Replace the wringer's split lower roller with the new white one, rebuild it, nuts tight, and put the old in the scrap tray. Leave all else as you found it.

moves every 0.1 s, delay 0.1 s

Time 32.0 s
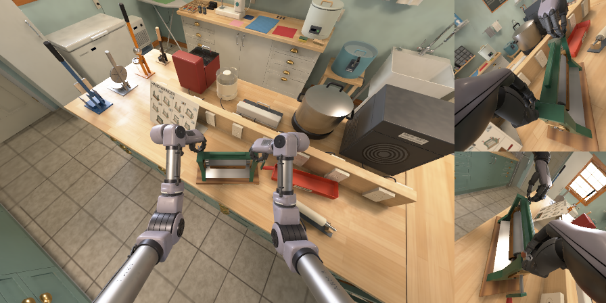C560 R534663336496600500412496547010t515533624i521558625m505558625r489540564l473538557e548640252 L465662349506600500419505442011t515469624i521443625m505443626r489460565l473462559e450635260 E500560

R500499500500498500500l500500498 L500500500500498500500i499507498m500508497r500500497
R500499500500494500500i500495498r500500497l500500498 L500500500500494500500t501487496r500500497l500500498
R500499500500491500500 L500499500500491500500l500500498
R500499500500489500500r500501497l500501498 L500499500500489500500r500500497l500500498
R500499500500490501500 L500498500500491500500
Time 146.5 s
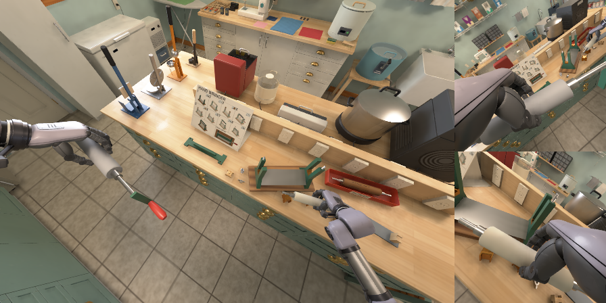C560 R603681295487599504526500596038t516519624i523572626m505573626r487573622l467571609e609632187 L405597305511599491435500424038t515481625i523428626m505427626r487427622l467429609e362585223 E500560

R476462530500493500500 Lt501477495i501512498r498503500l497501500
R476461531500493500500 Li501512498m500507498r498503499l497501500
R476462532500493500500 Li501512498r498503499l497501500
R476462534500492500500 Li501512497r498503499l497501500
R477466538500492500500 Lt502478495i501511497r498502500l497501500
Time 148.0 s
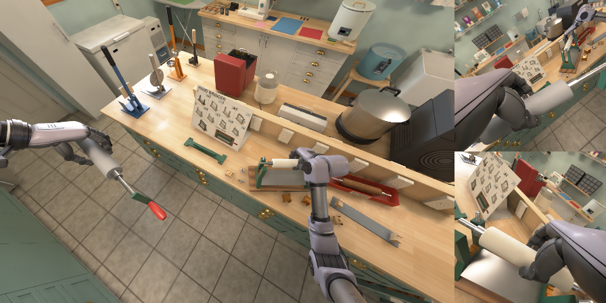C560 R581668332486599500501500600038t515519624i523572626m505573625r487573622l467571609e577646231 L405597305511599491435500424038t515481625i523428626m505427626r487427622l467429609e362585223 E500560

R500526500l499499500 Li501511498r498502500l498501500
R500526501l499499500 Lt502477495i500512498r498502500l498501500
R500525501l499499500 Li500513497r498503499l498501500
R500524501r500497499l499499500 Li500512497r498503499l498501500
R500520500t502525494l499499500 Li500512497r498503499l498501500
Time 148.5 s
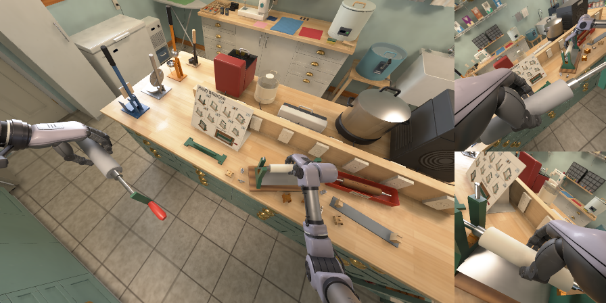C560 R580683332486599500501500600038t515519625i523572626m505573625r487573622l467571609e575648228 L405597305511599491435500424038t515481625i523428626m505427626r487427622l467429609e362585223 E500560

R500515500l498499500 Lt502478495i500511498r498502500l498501500
R500506501l498499500 Li500511498r498502500l498501500
Rr500498500l498499500 Li500511498r498502500l498501500
Rl498499500 Li500512497r498502500l498501500
Rl498499500 Li500512497r498502500l498501500
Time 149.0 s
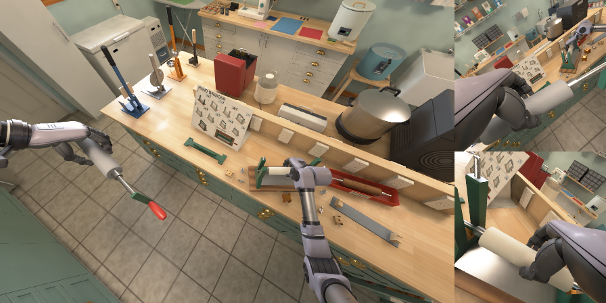C560 R581689332486599501501500600038t515519625i523572626m505573625r487573622l467571609e574648228 L405597305511599491435500424038t515481625i523427626m505427626r487427622l467429609e362585223 E500560

R500499501l498499500 Li500511497r498502500l498501500
R500502501500499501500r500497499l498499500 Li500511498r498502499l498501500
R500504501t503524494l498499500 Li500512498r498503499l498501500
R500504501l498499500 Lt502477495i500512498r498503499l498501500
R500504502l498499500 Li500512497r498502500l498501500
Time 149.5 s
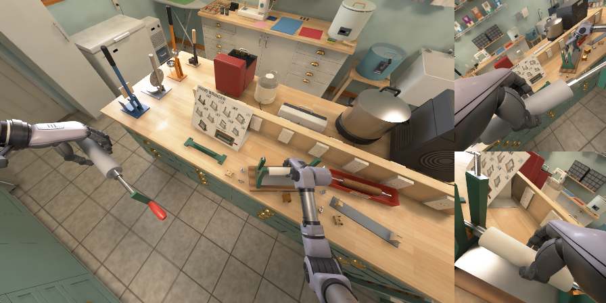C560 R581691331485599500500500600038t515519625i523572626m505573625r487573622l467571609e574648228 L405597305511599491435500424038t515481625i523427626m505427626r487427621l467429609e362585223 E500560

R500505501r500498500l498499500 Lt502478495i500512497r498502500l498501500
R500504501 Li500511497r498502500l498501500
Lt501479495i501511498r498502500l498501500
Li501511498r498502500l498501500
Rt502525493m500492498r500497500l500499500 Lt502478495i500512498r498502500l498501500
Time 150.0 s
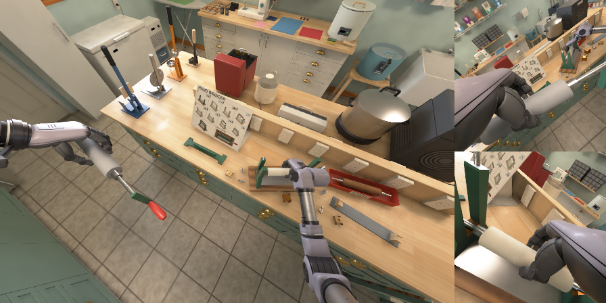C560 R580693332485599500500500600038t515519625i523572626m505572625r487573622l467571609e574648228 L405597305511599491435500424038t515481625i523427626m505427626r487427622l467429609e362585223 E500560

Li500512498r498502500l498501500
R500500501t501514497i500493498m500496499r500498500 Li500512498r498503499l498501500
Rt500501500i500499500m500499500r500500499l500501500 Lt502479495i501511497r498503499l498501500
Rt500499500i500501500m500501500r500501500 Li501511497r498502500l498501500
Rr500502500 Lt501480495i501511497r498501500l498501500
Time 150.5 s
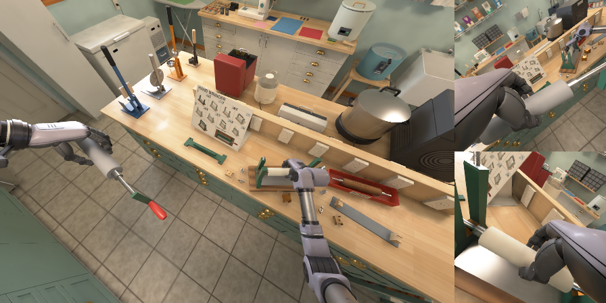C560 R580693332485599500500500600042t515517625i523573626m505573626r487573622l467572609e573648228 L405597305511599491435500424038t515481625i523427626m505427626r487427622l467429609e362585223 E500560

Rt500501500i500501500m500502500r500502500l500502500 Lt501479495i501511498r498502500l498501500
Rt500500499i500501500r500502500 Lt502477495i500512498r498503499l498501500
Rt500496500i500505500m500505500r500505500l499505500 Lt502476494i500512497r498503499l498501500
Rt500495500i501506500m500506500r499506500l498507500 Li500512497r498502500l498501500
Rr500504500 Lt502477494i500512497r498502500l498501500
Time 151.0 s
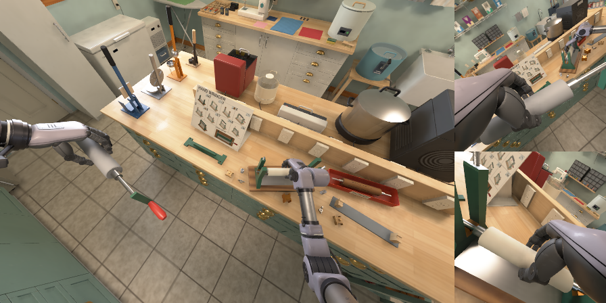C560 R580693332485599500500500600049t515514624i523577626m505578626r486578622l466576609e573648228 L405597305511599491435500424038t515481625i523428626m505427626r487427621l467429609e362585223 E500560

Rt500499500l499504500 Li500512498r498502500l498501500
Rt500501500 Li500512497r498503500l498501500
Li500512497r498503500l498501500
R500496500 Li500512497r498503499l498501500
R499488500 Li500512498m500508498r498503499l498501500
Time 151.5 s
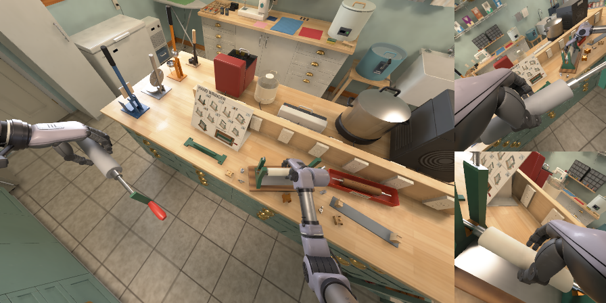C560 R581693332485599500500500600052t515513625i523580626m505580626r486580622l465580609e574648228 L405597305511599491435500424038t515481625i523427626m505427626r487427622l467429609e362585223 E500560

R499477500 Li500513497r498503499l498501500
R500468500 Lt502476494i500513497r498502500l498501500
R500468499501498499500 Lt502477494i500513497r498502500l497501500
R500474495503494496500 Li500512497r498502500l497501500
R500487490506490494500 Li500512497r498503499l497501500
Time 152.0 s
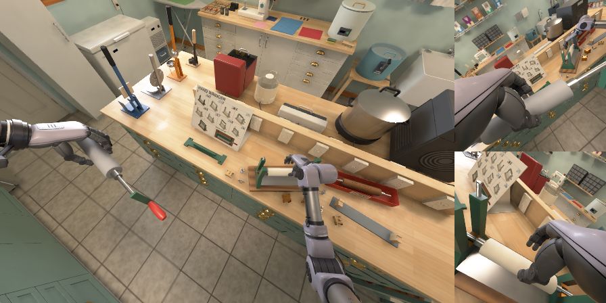C560 R581679331488599502496497600052t515513625i523580626m505580626r486580622l465580609e576648227 L405597305511599491435500424038t515480625i523427626m505427626r487427622l467429609e362585223 E500560

R500499487508487492500 Li500512497r498503499l497501500
R500507486508485492500 Li500512497r498503500l497501500
R500510486509485491500 Li500512497m500508497r498502500l497501500
R501510486509485491500 Li500512497r498502500l497501500
R500510486509486492500 Li500513497r498503499l498501500
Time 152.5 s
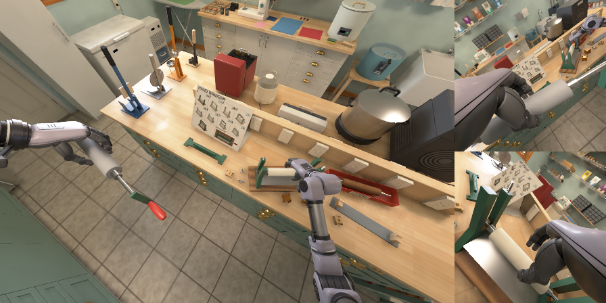C560 R581681324502599516469485594052t515513625i523580626m505580626r486580622l465580609e580649215 L405597305511599491435500424038t515480625i523427626m505427626r487427622l467429609e362585223 E500560

R501509487509486492500 Lt502476494i500513497r498503499l498502500
R501510486509485491500 Lt502475494i500513498r498503499l498502500
R500510486509485491500 Li500513497r498502500l498502500
R501510486509486491500 Li500513497r498502500l497501500
R501510486509486491500 Lt502476494i500513497r498502500l497501500
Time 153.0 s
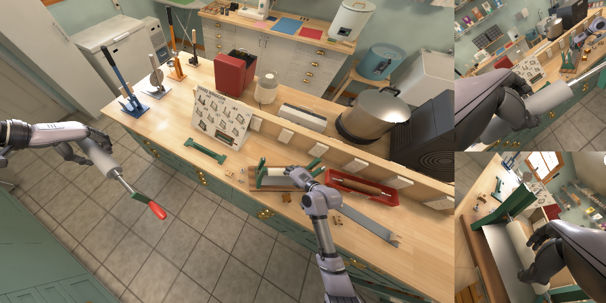C560 R582686317511593534443478579052t515513625i523580626m505580626r486580622l465580609e585648203 L405597305511599491435500424038t515480625i523428626m505427626r487427622l467429609e362585223 E500560

R501510486509486491500 Li500513497r498503500l497501500
R501510486509485492500 Li500513497r498503500l497501500
R501510486508485492500 Li500512497r498503500l497501500
R502510487509486491500 Li500512497r498503499l497501500
R501511487509486491500 Li500512497r498503499l497501500
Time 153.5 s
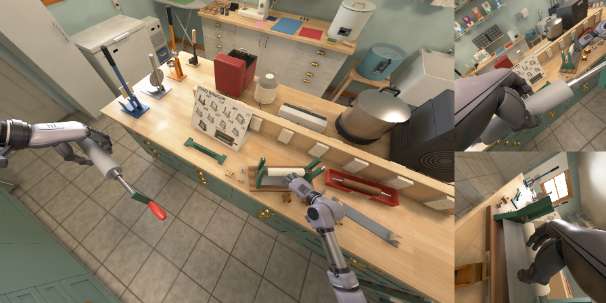C560 R583691310514584552421478557052t515513625i523580626m505580626r486580622l465580609e592644193 L405597305511599491435500424038t515480625i523427626m505427626r487427622l467429609e362585223 E500560

R502512487509485491500 Li500513497r498503499l497501500
R502512488509485491500 Li500513497r498502500l497501500
R502513489509485491500 Li500513498r498502500l497501500
R501514489508485491500 Li500513498r498502500l497501500
R502514490508485491500 Li500513497r498503499l497501500
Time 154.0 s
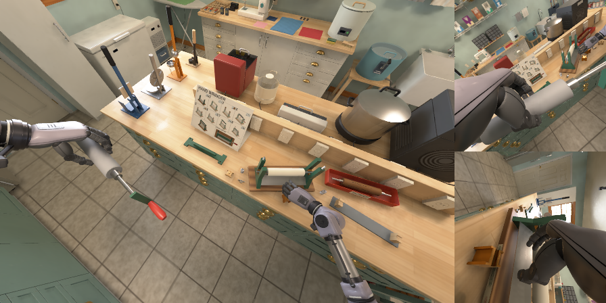C560 R584697304511572568406485531052t515513625i523580626m505580626r486580622l465580609e599640189 L405597305511599491435500424038t515480625i523427626m505427626r487427622l467429609e362585223 E500560

R502514490509485491500 Li500513497r498503499l497501500
R502514491509486492500 Lt502477495i500512497r498503500l497501500
R501513491508486492500 Lt502478495i501512498r498502500l497501500
R501510493507488493500 Li501512497r498502500l497501500
R501508495505491495500 Li501511497r498503499l497501500
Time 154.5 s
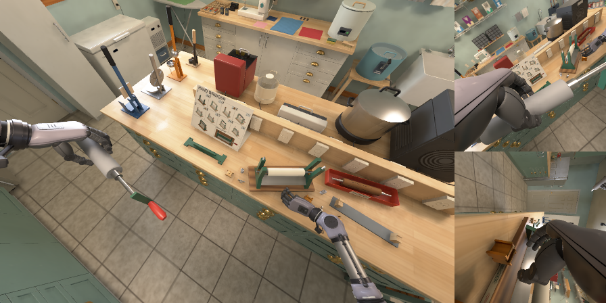C560 R585704299502559581400498504052t515513625i523580626m505580626r486580622l465580609e603637189 L405597305511599491435500424038t515481625i523428626m505427626r487427622l467429609e362585223 E500560

R501505497503495497500 Li501512497r498503499l497501500
Li501511498r498502500l497501500
Lt502476494i500513497m500509497r498502500l500501500
Lt502475494i500513497r498502500
Li500513497r498503499
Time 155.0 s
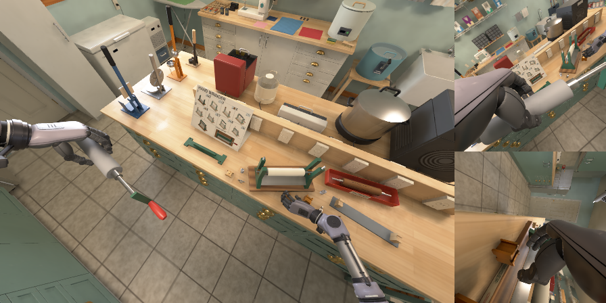C560 R585705299501557582400500501052t515513625i523580626m505580626r486580622l465580609e603637190 L405597305511599491435500424038t515481625i523428626m505427626r487427622l467429609e362585223 E500560

Li500513497r498503499
Lt502476494i500513497r498503499
R499501500 Li500513497r498502500
Li500513497r498502500
Li500513497r498502500
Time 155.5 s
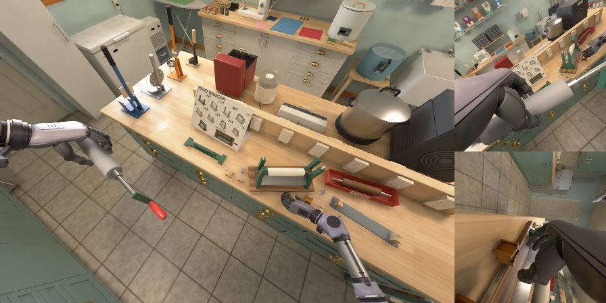C560 R585705299501557582400500501052t515513625i523580626m505580626r486580622l465580609e603637190 L405597305511599491435500424038t515481625i523428626m505427626r487427622l467429609e362585223 E500560

Li500513497r498503499
R500500500 Li500513497r498503499
R500501500500499500500t500502500i500498500m500498500r500498500l500498500 Li500513497r498503500
R500508500t500503500 Li500513497r498502500
R499516501500498500500t500508499i500496499m500497499 Li500513497r498502500
R499520501t500501500i500499500m500499500l500499500 Li500513497r498503499
R500520501m500499500 Li500513497r498503499
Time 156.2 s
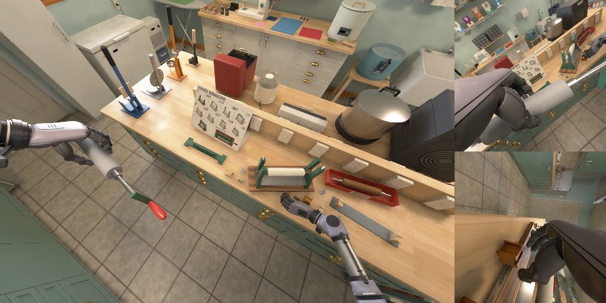C560 R584710299499557582400500499045t515518624i523577625m505578625r486578622l465579609e601639193 L405597305511599491435500424038t515481625i523428626m505427626r487427622l467429609e362585223 E500560

R500517500 Li500513497r498503500
R499513501t500499500 Li500513497r498502500
R499507501 Li500513497r498502500
Li500513497r498503499
Li500513497r498503499
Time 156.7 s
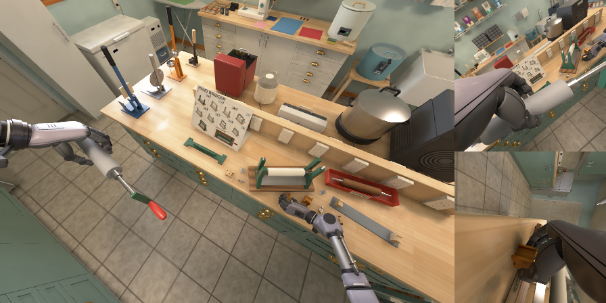C560 R584716299499557582400500499047t515516624i523578626m505578626r486578622l465578609e598641196 L405597305511599491435500424038t515481625i523428626m505427626r487427622l467429609e362585223 E500560

R500500500 Li500513497r498503499
Li500513497r498502500
Li500513497r498502500
Li500513497r498502500
R501500500 Li500513497r498502500
Li500513497m500508498r498503500
Li500513497r498503500
Li500513498r498503499
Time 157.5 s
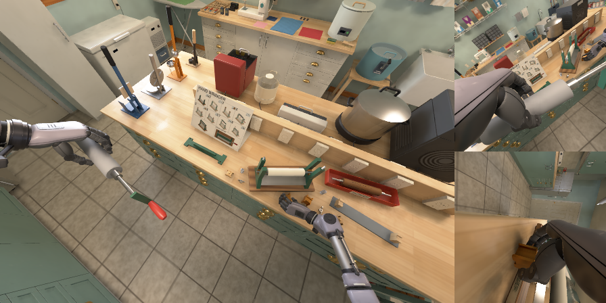C560 R585716299499557582400500499047t515516624i523578626m505578626r486578622l465578609e598641195 L405597305511599491435500424038t515481625i523428626m505427626r487427622l467429609e362585223 E500560

Li501513497r498503499
Rt500503500i500497500m500496500r500497500l501497500 Li501513497r498503499
Rt500507500i499493500m500493500r501493500l501493500 Lt502477494i501512497r498502500
Rt500510500i499490500m500490500r501490500l502490500 Li501512497r498502500
Rt500510500i499494500m500494500r500494500l501495500 Li501512497r498502500
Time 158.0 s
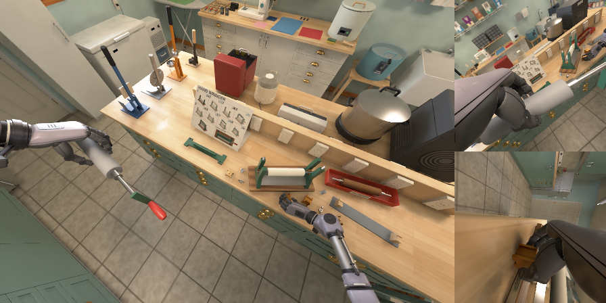C560 R585717299499557582400500499038t515520624i523573626m505573626r487574622l466574609e598641195 L405597305511599491435500424038t515481625i523428626m505427626r487427622l467429609e362585223 E500560

Rt500504500i499494500m500499500r500495500l501495500 Li501512497r498502500
Ri500497499m500499499r501494500l501495500 Li501512497r498503499
Rt501510497i499493498m500496498 Lt502476494i500512497r498503499
Rt501518495i499490497m500494498 Li500513497r498503499
R500498501t501520494m500494498r500499500 Li500513497r498502500
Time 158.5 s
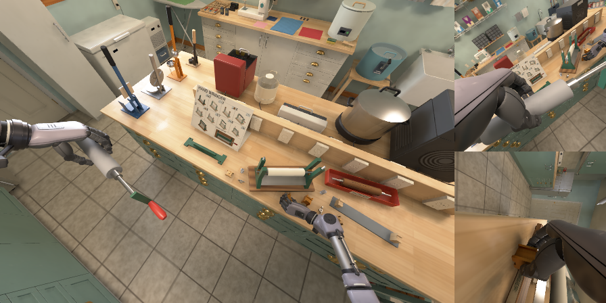C560 R585716299499557582400500499030t515524624i522569625m505569625r488564622l468565609e598641195 L405597305511599491435500424038t515481625i523428626m505427626r487427621l467429609e362585223 E500560

R499493501t501520494i499489497m500493498r500498500l500499500 Li500513497r498502500
R499486501r500496499l500498500 Li500513497r498502500
R500479501i499488497r500495498 Li500513497r498503500
R500470500 Li500513497r498503500
R499460500 Li500513497r498503499
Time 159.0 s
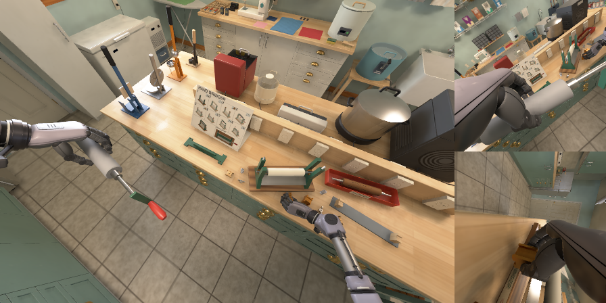C560 R585710299499558582400500499029t515525624i522569625m505569625r488564622l469563609e602638192 L405596305511599491435500424038t515481625i523428626m505427626r487427622l467429609e362585223 E500560

R497454502 Li500513497r498503499
R494450505 Li500513497r498503499
R488448509 Li500513497r498502500
R481451514 Li501513497r498502500
R475457519 Li501513497r498502500
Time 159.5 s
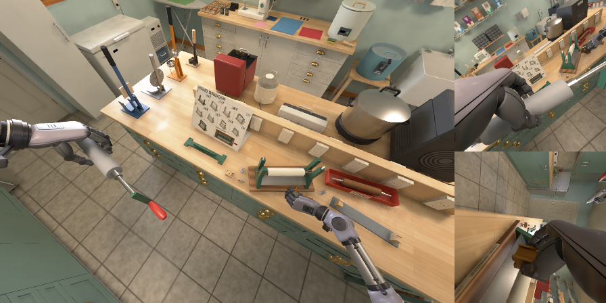C560 R581685301499558582400500499029t515525624i522568625m505569625r488564622l469563609e612630188 L405597305511599491435500424038t515481625i523428626m505427626r487427622l467429609e362585223 E500560

R470461524 Li501513497r498503499
R468465526 Li501513497r498503499
R465467528 Li501513497r498503500
R465469528 Li501513497r498502500
R465469528500501500500 Li501513497r498502500
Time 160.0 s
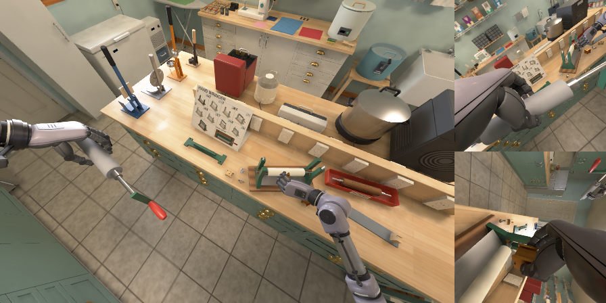C560 R565666314499558582400500499029t515525624i522568625m505569625r488564622l469563609e593644199 L405597305511599491435500424038t515481625i523428626m505427626r487427622l467429609e362585223 E500560

R465468528 Li501513497r498503499
R465469527 Li501513497r498503499
R470479523 Li501513497r498503500
R478496517 Li501513497r498502500
R488512509 Li501513497r498502500
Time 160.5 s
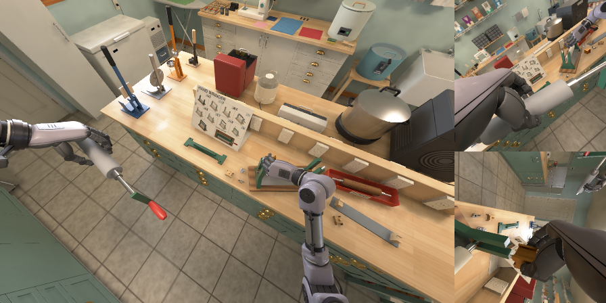C560 R548652328499558582400500499029t515525624i522568625m505569625r488564622l469563609e565652217 L405596306511599491435500424038t515481625i523428626m505427626r487427622l467429609e362585223 E500560

R494518504 Li501513497r498503499
R498515501 Li501513497r498503499
R500509500 Li501513497r498503499
Li501513497r498502500
Li501513497r498502500
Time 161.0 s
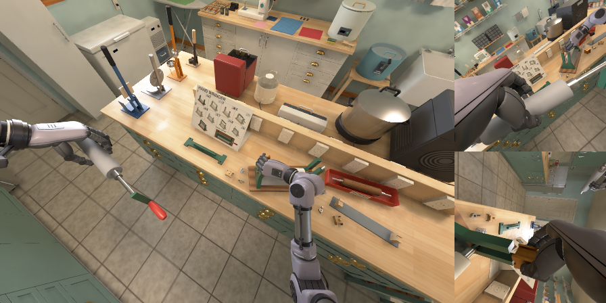C560 R546659329500558582400500499029t515525624i522568625m505569625r488564622l469563609e562652216 L405597305511599491435500424038t515481625i523428626m505427626r487427621l467429609e362585223 E500560

Li501513497r498502500
R500500501500500499500 Li501513497r498502500
R498501501500499498500 Li501513497r498503500
R497502501500498498500 Li501512497r498503499
R499503501 Li501512497r498503499
R500504501 Li501513497r498503499
